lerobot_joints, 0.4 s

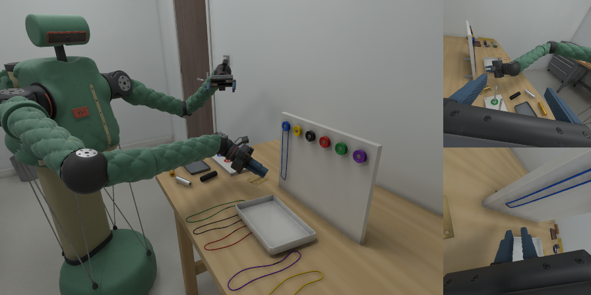R joints 80 19 -96 95 -165 75 14, 923 95 92, 89 -1 -45, 44 -21 87, 16. L joints 11 61 13 123 -60 63 -36, 621 371 338, 36 -90 -26, -93 -37 1, 110. Torso joints 616. Camera 1201 -779 585, -42 82 -39, 90 44 -5
{"right_j1.pos": 80.3, "right_j2.pos": 18.6, "right_j3.pos": -96.4, "right_j4.pos": 94.8, "right_j5.pos": -165.0, "right_j6.pos": 75.3, "right_j7.pos": 14.4, "right_grip.pos": 15, "left_j1.pos": 11.0, "left_j2.pos": 60.8, "left_j3.pos": 12.6, "left_j4.pos": 123.2, "left_j5.pos": -60.0, "left_j6.pos": 62.8, "left_j7.pos": -36.0, "left_grip.pos": 100, "t1.pos": 616.2}

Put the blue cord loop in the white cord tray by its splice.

{"right_j1.pos": 89.0, "right_j2.pos": 13.0, "right_j3.pos": -111.8, "right_j4.pos": 89.8, "right_j5.pos": -164.3, "right_j6.pos": 70.4, "right_j7.pos": 28.6, "right_grip.pos": 15, "left_j1.pos": 10.8, "left_j2.pos": 60.8, "left_j3.pos": 12.7, "left_j4.pos": 123.4, "left_j5.pos": -60.1, "left_j6.pos": 62.7, "left_j7.pos": -35.9, "left_grip.pos": 100, "t1.pos": 617.0}
